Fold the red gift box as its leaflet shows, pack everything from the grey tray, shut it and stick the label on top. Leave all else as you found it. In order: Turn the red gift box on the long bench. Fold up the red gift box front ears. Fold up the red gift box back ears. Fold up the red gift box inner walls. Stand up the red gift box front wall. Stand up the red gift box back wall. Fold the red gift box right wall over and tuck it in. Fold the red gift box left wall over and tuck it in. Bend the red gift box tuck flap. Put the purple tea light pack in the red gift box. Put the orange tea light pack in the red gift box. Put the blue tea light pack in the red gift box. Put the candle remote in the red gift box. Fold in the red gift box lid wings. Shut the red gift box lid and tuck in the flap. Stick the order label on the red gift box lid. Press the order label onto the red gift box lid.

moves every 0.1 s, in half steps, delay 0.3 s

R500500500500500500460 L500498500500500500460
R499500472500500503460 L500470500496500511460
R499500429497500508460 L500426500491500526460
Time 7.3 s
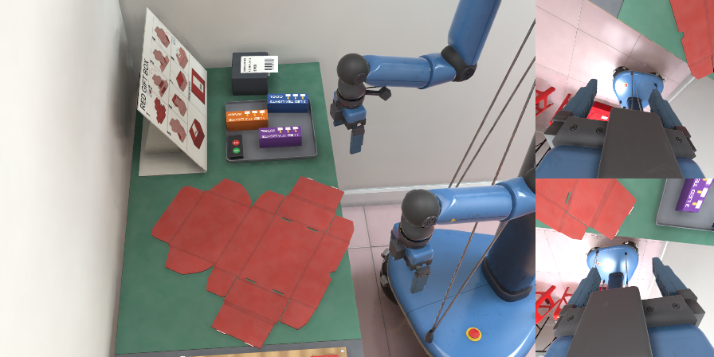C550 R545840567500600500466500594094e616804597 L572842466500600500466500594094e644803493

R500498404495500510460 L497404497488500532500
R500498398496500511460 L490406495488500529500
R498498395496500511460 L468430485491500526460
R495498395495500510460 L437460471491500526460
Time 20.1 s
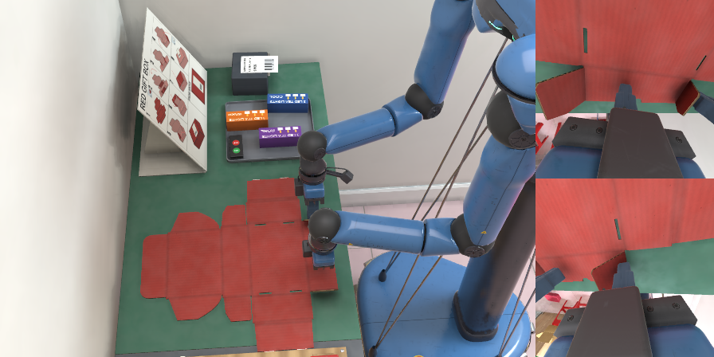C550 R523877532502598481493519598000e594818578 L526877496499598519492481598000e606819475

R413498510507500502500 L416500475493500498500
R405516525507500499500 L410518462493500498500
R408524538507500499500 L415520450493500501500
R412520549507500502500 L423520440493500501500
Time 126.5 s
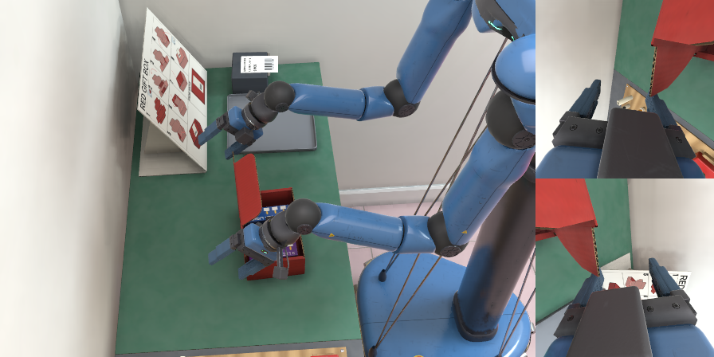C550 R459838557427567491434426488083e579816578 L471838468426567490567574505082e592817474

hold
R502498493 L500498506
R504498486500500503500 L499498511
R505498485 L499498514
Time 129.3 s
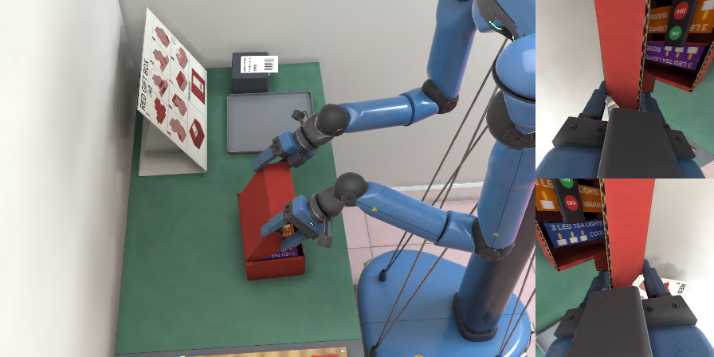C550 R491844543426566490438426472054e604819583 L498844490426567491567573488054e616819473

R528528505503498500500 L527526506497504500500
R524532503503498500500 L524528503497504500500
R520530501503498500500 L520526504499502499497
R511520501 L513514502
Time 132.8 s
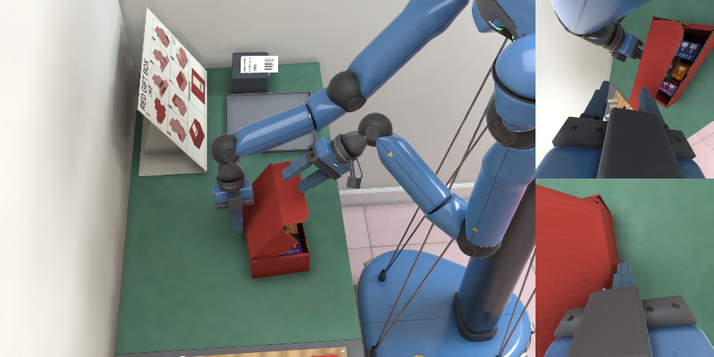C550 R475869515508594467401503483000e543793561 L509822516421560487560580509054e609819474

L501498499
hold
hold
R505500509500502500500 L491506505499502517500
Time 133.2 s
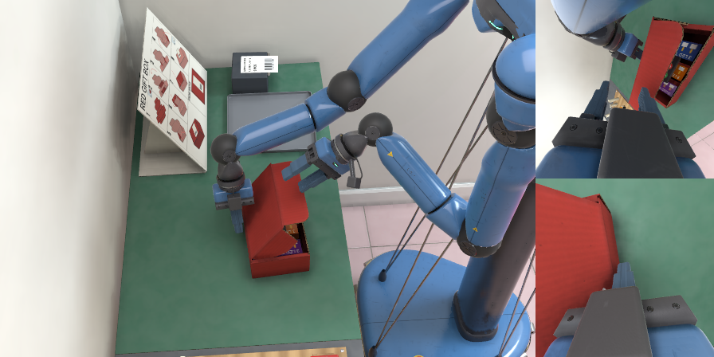C550 R475869515508594467401503483000e543793561 L509822516421560487560580509054e609819474

R510500515500504500500 L485512508495502531500
R509500510 L495520507496502522500
L505526503
L510536499502502493500
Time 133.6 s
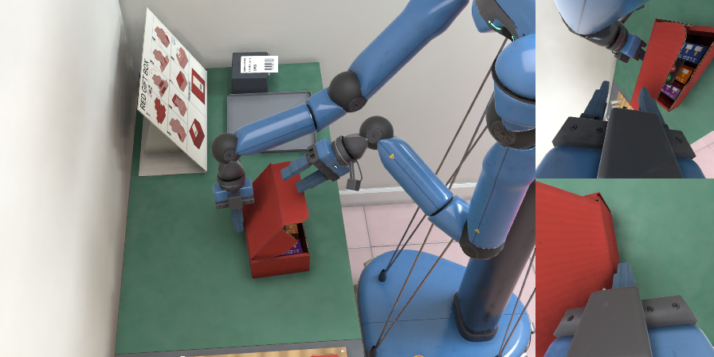C550 R476869516508594467401503484000e544794561 L507823516417554487553584508054e611819473

L511542501502502485500
R500500500 L510546502501500483500
L507548502501500483500
R501500501 L503546500504500483500
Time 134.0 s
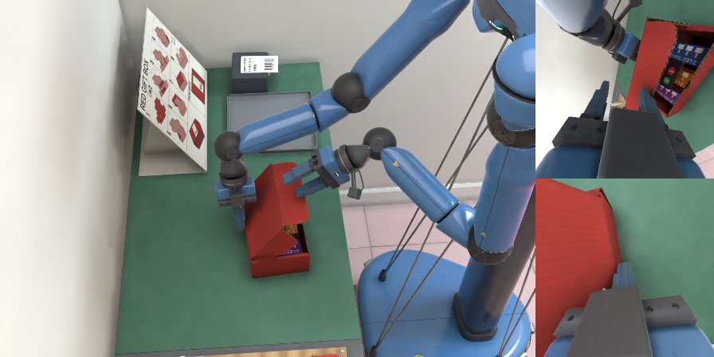C550 R476869517508594467401503485000e545796562 L509831517416553488552585507054e614819470

L497544500504500483494
L493544498503500482500
L490542498501500483489
L490540498501500483500
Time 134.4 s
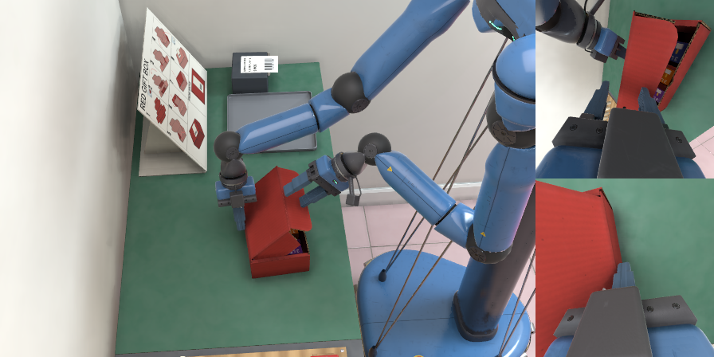C550 R477869517508594467401503485000e546796562 L510840517422562489561579509054e614819470

L492536499501500483500
L492534499502500485500
L490532498502500487500
L493528498
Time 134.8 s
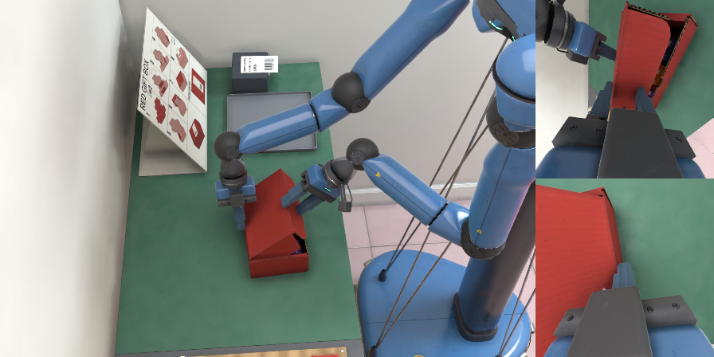C550 R476869517508594467401503485000e546796562 L508849517432573490572569510043e610819474

L499522499
L503520500500500500497
L503518500500498500509
L504514502
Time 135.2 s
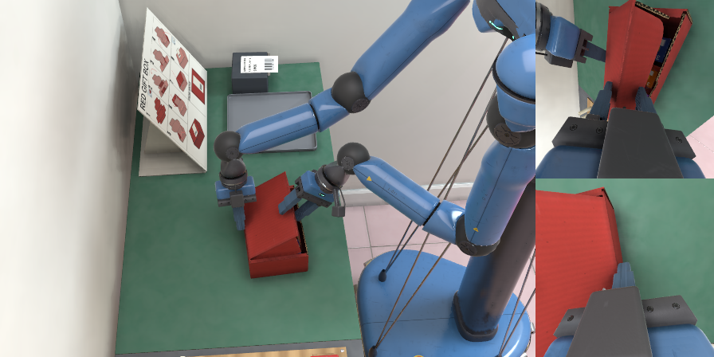C550 R476869517507594467401502485000e546796562 L507855517436577491576564510044e608819475

L506512500500500497510
L506510500502500487504
L507508499504500475497
L510512502505500466500
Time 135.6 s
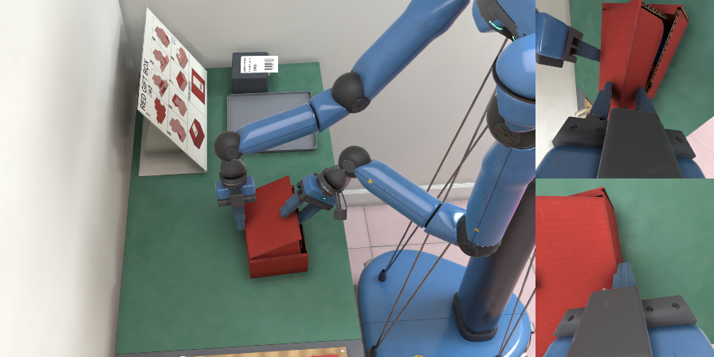C550 R476869517507594467401502485000e546796562 L508858517437577491576564511051e609819475

L513514502505500463506
L515516502505500461500
L515514502505500458500
L513514502505500461500
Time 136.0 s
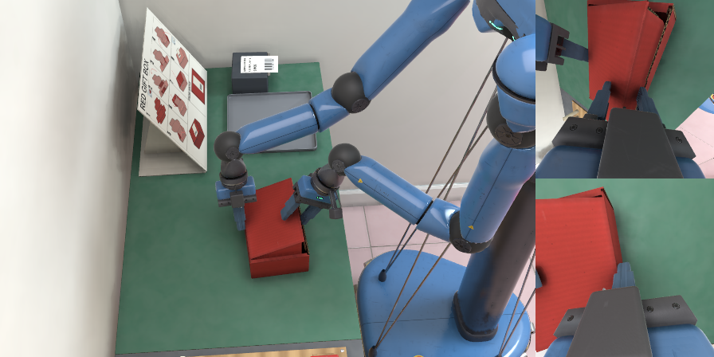C550 R477869517508594467401503485000e546796562 L510860517452588493587548513048e605819477

L511514501505500463500
L508514501505500463500
L504512502505500463500
L501508501504500478500
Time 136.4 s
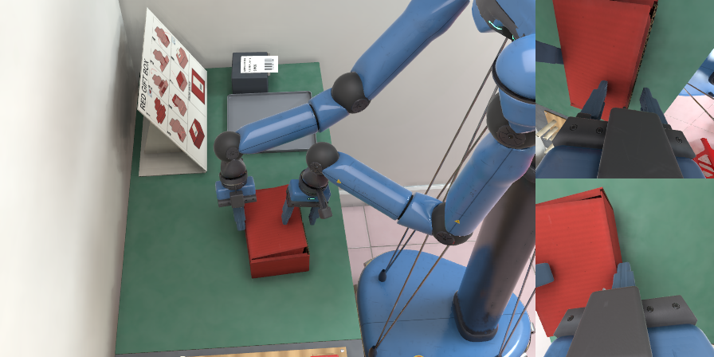C550 R477869517508594467401503485000e546796562 L513863517480598497597520514061e596818482

L500506500
hold
hold
hold
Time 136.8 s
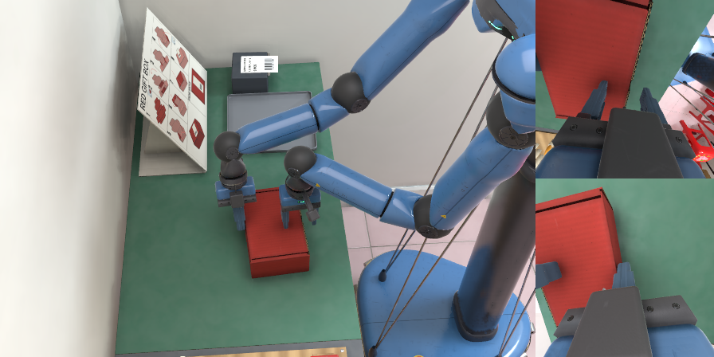C550 R476869517508594467401503485000e546796562 L514865518500600500599500514060e586816485

hold
R490456509 L488472487499500501500
R479416521500504500500 L474446467498500507460
R483420542505520503500 L454452448499500508460
R495444563510538505500 L438476430498500507460
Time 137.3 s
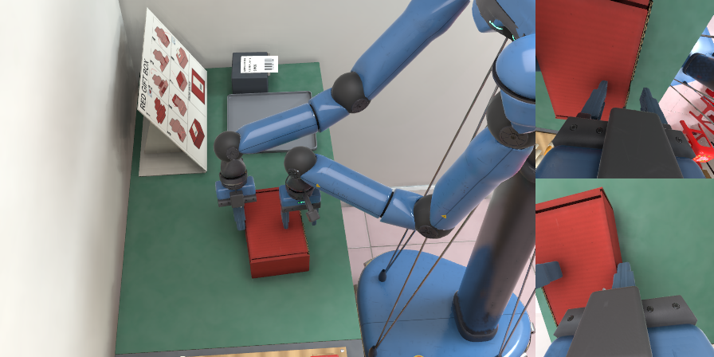C550 R477869517508594467401503485000e546796562 L514865518500600500599500514060e586816485

R506470585511546506500 L430486421498500507500
R511488603512548508500 L431488422498500510500
R516496609514548506500 L444490437498500507460
R516496609514548506500 L460492455498500504468
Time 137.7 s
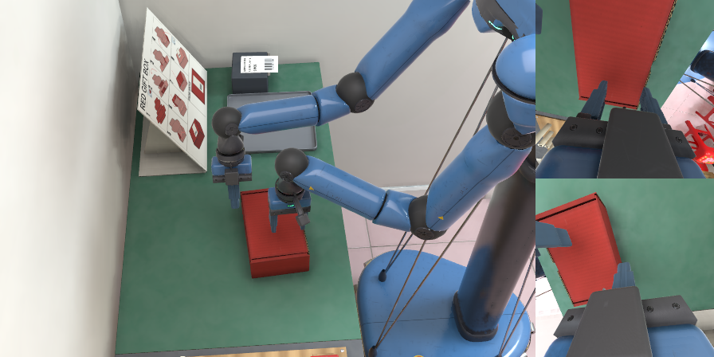C550 R474853528499595470400500504000e553803569 L502857504495600500599505514053e579814482

R516496611514548506500 L479496476498500504500
R517496610509548508530
R523496605494554508500
R526498602478562509500
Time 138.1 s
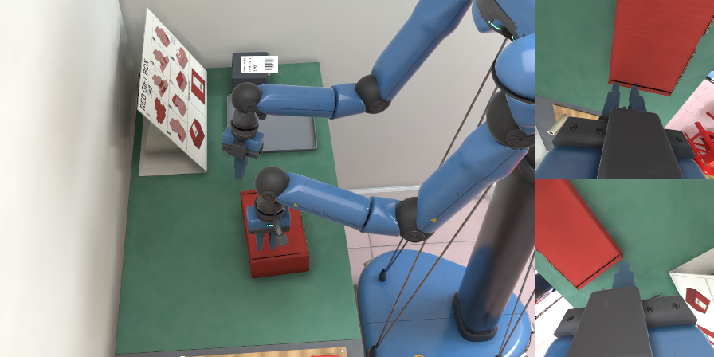C550 R477852552485597483408493539000e564810576 L491855492491600499599509514013e574812480

R528498598471564510500
R528498598470562511500
R528498595470562511500
R528498595470564511500 L501500499
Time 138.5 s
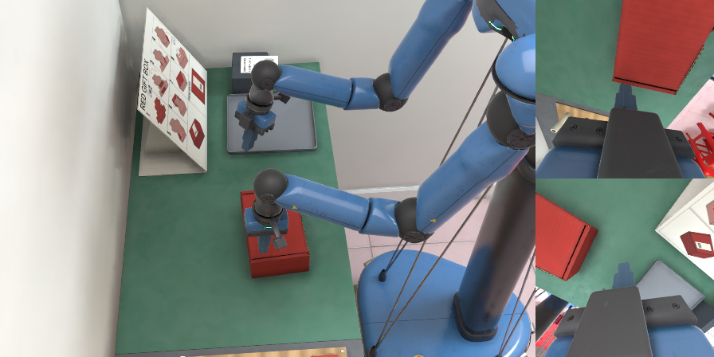C550 R481851572474595485429492570000e574814582 L491855491490599499599510514000e574812480

R528498595470564511500
R530500597470562511500
R528500598468562512500
R527498597470562511500
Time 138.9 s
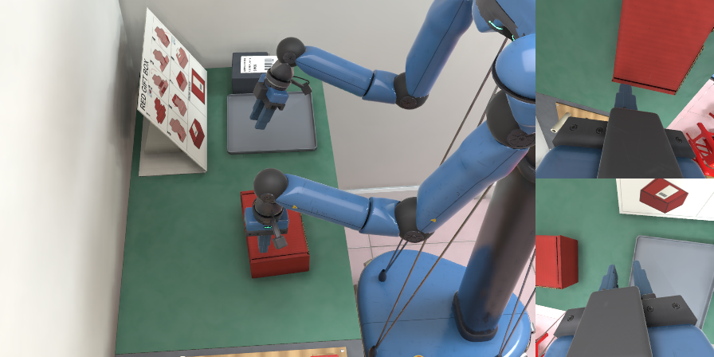C550 R488850596455587479476511597030e590818587 L491855492490599498599510514000e575812480

R528498595470564511500
R528500595468562512500
R530508588462548520500
R532516581457534530500
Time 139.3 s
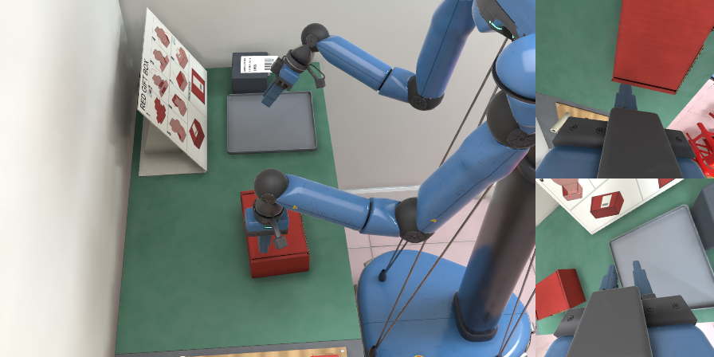C550 R494850618439578484521535592030e598819586 L491855492490599498599510514000e575812480

R533522580454530535500
R532522581454530535500
R531522580455530537500
R528522580455530537500
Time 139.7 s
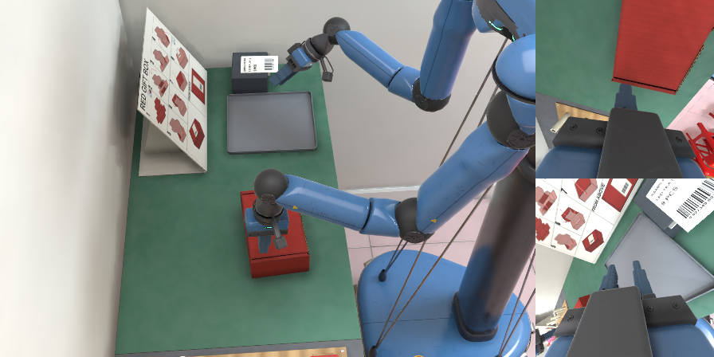C550 R501852637422561485539566565030e600819586 L491855491490599499599510514000e575812480

R517528576452530537500
R506534573454530535500
R498532558464524529500
R496526541475518520500
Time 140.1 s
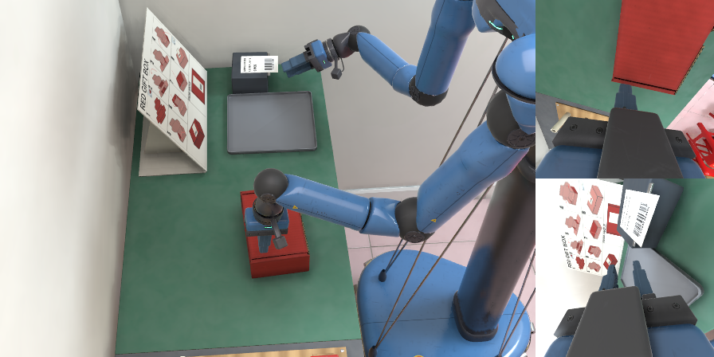C550 R507857653407535487529590533030e598818591 L491855492490599498599510514000e575812480

R496514520487510509500
R498504504
hold
R500498500500500500500
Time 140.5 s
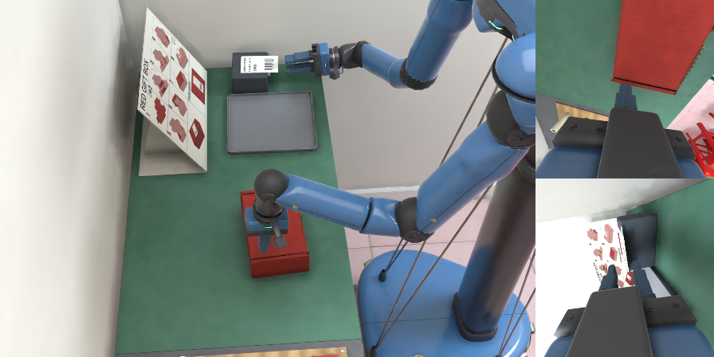C550 R507864666401510499510599500030e593816605 L491855492490599498599510514000e575812480

hold
hold
R476502500
R453502499
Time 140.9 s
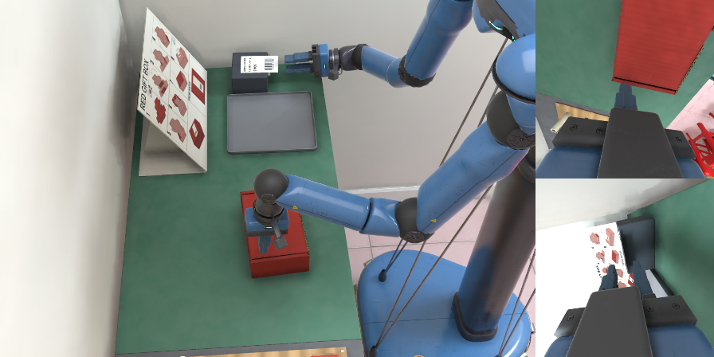C550 R507864666401510500510600500030e593816605 L491855491490599498599510514000e575812480

R453502499
R466502498499500499470
R483502499
R496500501
